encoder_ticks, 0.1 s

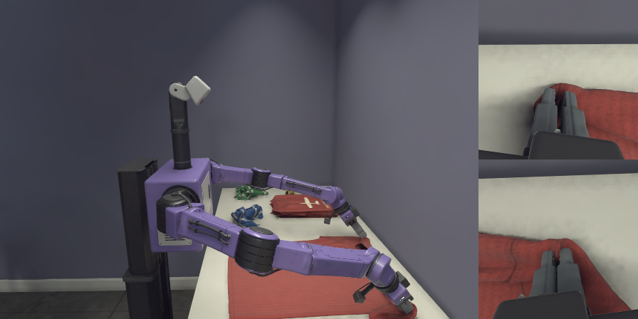R joints 87 43 74 65 -73 -39 18, 729 -278 836, 58 24 -78, 26 -96 -11, 6. L joints 76 26 94 50 -87 -48 25, 770 188 837, 58 -24 -78, -26 -96 11, 9. Torso joints 706. Base. Camera 290 -1090 1456, -3 98 -21, 100 3 -3
3034,2532,2886,2788,1215,1608,2258,6,2916,2342,3116,2613,1061,1498,2329,9,706,0,0,2048

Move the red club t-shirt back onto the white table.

3022,2538,2899,2786,1211,1606,2249,18,2913,2350,3116,2616,1064,1502,2321,16,706,0,0,2048
